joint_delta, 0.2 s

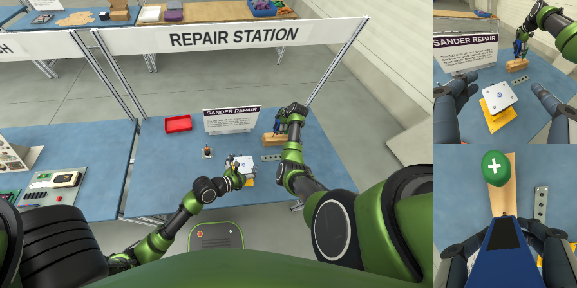R joints 22 30 66 18 -60 152, 678 -435 166, 0 0 -100, -100 -3 0, 35, tips 0 -26 144, 12 26 146, -12 26 146. L joints -49 -17 127 37 -44 73, 387 -147 314, 76 -49 -42, -52 -85 5, 90, tips 0 54 145, 12 -53 147, -12 -53 147. Torso joints 813. Base. Head -4 58. Camera 104 -7 944, 53 -4 -85, -7 -100 0

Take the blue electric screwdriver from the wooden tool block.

R499511584484407533485t500540477i500466486m500467486 L514546445568493381501t500500500i500500500m500500500 B500500500
